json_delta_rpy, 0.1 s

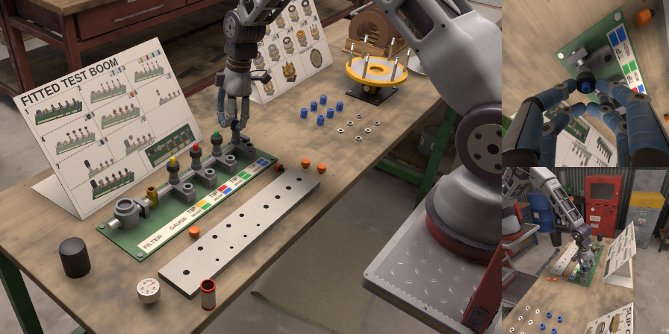R 860 -75 907, 6 13 -99, -86 51 1, 24, tips 19 -18 147, 18 21 147, -18 8 143, -18 -7 143. Base. Camera 162 734 1576, 48 -63 -61, -78 -63 3

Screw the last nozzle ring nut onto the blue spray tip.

{"arm": {"position": {"x": 0.0, "y": 0.0, "z": -0.8}, "grip": 0.07, "thumb": {"thumb_x": 0.0, "thumb_y": -1.5, "thumb_z": 0.5}, "index": {"index_x": 0.0, "index_y": 2.2, "index_z": 1.1}, "middle": {"middle_x": 0.0, "middle_y": 2.1, "middle_z": 0.9}, "ring": {"ring_x": 0.0, "ring_y": -1.6, "ring_z": 0.9}}}
